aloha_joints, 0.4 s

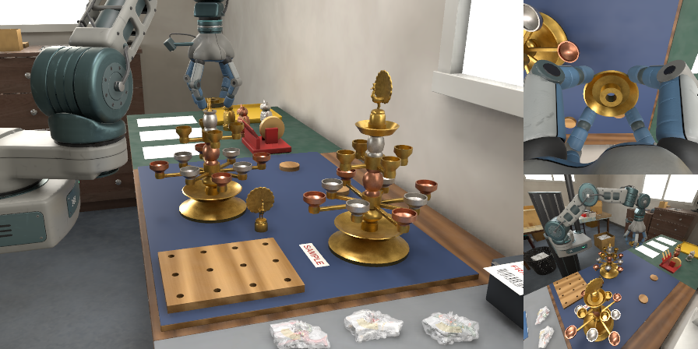R joints 20 -77 42 59 0 78 12, 486 356 223, 0 1 -100, 71 70 1, 67, tips 0 -43 157, 44 0 157, 0 43 157, -43 0 157. Torso joints 584. Base. Camera 270 -872 460, 25 91 -33, 96 -27 0
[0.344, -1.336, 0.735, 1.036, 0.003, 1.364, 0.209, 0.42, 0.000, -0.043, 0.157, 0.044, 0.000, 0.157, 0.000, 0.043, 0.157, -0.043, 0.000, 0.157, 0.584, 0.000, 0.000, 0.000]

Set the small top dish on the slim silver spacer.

[0.500, -1.444, 0.540, 1.103, -0.004, 1.498, 0.167, 0.33, 0.000, -0.034, 0.155, 0.029, 0.000, 0.154, 0.000, 0.029, 0.153, -0.030, 0.000, 0.154, 0.585, 0.000, 0.000, 0.000]
